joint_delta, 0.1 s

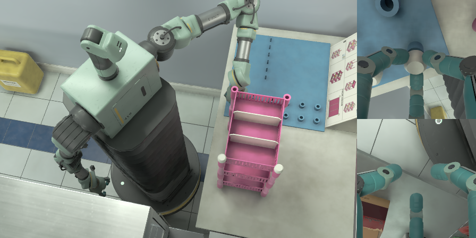R joints -25 11 -9 36 -139 17 117, -71 -290 479, -3 7 -100, 89 46 0, 40, tips 0 -28 147, 24 14 147, -24 14 147. L joints 74 76 -113 130 -141 75 -16, 288 363 914, 0 0 -100, 56 -83 0, 20, tips 0 16 145, 16 -9 146, -17 -10 146. Torso joints 504. Base. Camera 657 -257 2428, -32 25 -92, 75 65 -8

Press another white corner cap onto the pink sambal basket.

R500500500500501500500501t500500500m500500500 L561537531536544576452501t500473482i465520470m536520470 B500500500
